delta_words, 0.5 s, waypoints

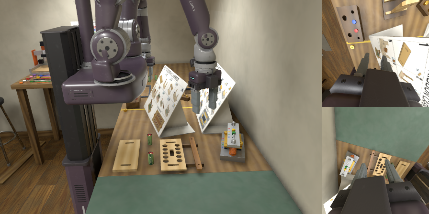R 132 327 769, 0 100 0, -89 0 -46, 55. L -96 421 1476, 2 100 -2, 97 -2 -25, 36. Base. Camera 1488, -1 39 92, 100 3 0

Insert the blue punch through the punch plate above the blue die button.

R left 1 tipaway 0 L left 82 down 124 away 103 tipaway 1 B500500500
